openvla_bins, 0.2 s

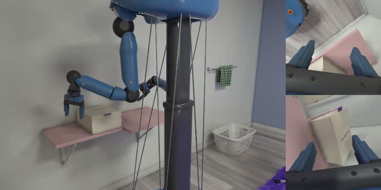R -52 2 1621, -69 57 -44, -42 -82 -40, 80. L -389 114 1152, -11 93 35, -97 -17 15, 80. Base. Camera 556, -1 -98 -21

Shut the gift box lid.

done
